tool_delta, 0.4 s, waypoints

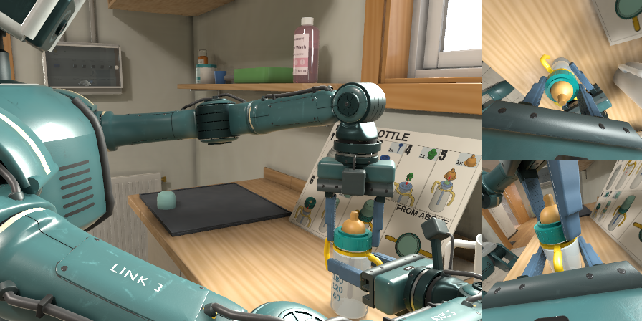R 179 279 573, -50 9 86, 86 -1 50, 59. L 180 234 573, 1 100 -1, 93 -2 -36, 57. Base. Camera 1244, 0 19 98, 100 0 0

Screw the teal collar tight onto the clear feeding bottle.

R500500500500501500487 L500500501500500587487 B499500500
